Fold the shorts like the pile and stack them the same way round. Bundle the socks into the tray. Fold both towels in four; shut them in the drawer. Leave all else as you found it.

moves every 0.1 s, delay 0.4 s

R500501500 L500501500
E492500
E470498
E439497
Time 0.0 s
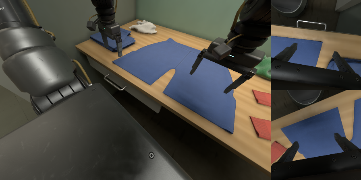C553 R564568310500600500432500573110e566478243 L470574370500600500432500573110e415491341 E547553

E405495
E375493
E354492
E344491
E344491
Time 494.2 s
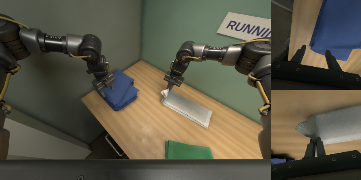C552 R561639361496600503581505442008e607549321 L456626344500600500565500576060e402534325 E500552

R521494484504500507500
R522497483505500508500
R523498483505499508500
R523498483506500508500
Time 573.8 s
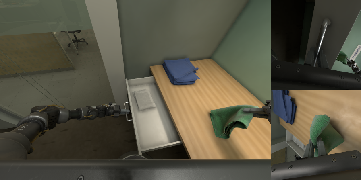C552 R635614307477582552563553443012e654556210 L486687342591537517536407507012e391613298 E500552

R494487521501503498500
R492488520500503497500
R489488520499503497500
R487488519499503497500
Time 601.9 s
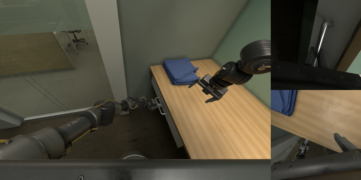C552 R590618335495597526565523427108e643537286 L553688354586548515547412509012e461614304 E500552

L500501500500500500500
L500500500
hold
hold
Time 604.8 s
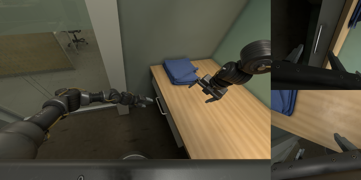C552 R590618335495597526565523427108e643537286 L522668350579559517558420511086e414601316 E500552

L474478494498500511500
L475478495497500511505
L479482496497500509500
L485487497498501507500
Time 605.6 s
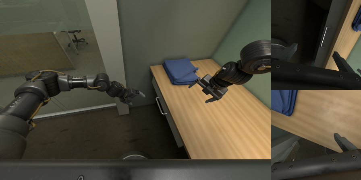C552 R590618335495597526565523427108e643537286 L502651346562578513576437514110e401579323 E500552

hold
hold
hold
hold
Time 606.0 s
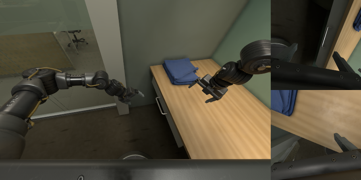C552 R590618335495597526565523427108e643537286 L501651346561578513577438514110e401578323 E500552

hold
hold
hold
hold
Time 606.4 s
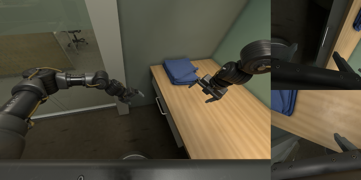C552 R590618335495597526565523427108e643537286 L501651346561578512577438514110e401578323 E500552

hold
hold
hold
hold
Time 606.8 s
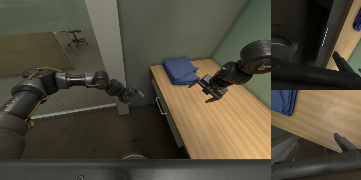C552 R590618335495597526565523427108e643537286 L501651346561578512577438514110e401578323 E500552

done
